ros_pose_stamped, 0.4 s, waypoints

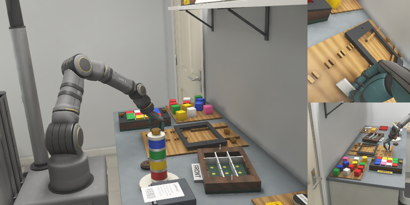R 400 346 955, -20 0 -98, 98 -1 -20, 0, tips 13 32 104, 18 44 105, 3 46 105. Base. Camera 221 -982 1493, 13 95 -28, 99 -16 -7
pose: {position: {x: 0.4003, y: 0.3459, z: 0.9547}, orientation: {x: -0.705, y: -0.701, z: 0.073, w: 0.072}}
gripper: {position: 0.0003}
thumb: {thumb_x: 0.0127, thumb_y: 0.0321, thumb_z: 0.1039}
index: {index_x: 0.0178, index_y: 0.0443, index_z: 0.1049}
middle: {middle_x: 0.0033, middle_y: 0.0456, middle_z: 0.1048}
base: {forward: 0.0000, left: 0.0000, turn_left: 0.000}

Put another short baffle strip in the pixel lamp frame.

pose: {position: {x: 0.4162, y: 0.3128, z: 1.0207}, orientation: {x: -0.657, y: -0.747, z: 0.081, w: 0.067}}
gripper: {position: 0.0000}
thumb: {thumb_x: 0.0137, thumb_y: 0.0395, thumb_z: 0.1010}
index: {index_x: 0.0173, index_y: 0.0393, index_z: 0.1028}
middle: {middle_x: 0.0035, middle_y: 0.0437, middle_z: 0.1038}
base: {forward: 0.0001, left: 0.0001, turn_left: 0.000}
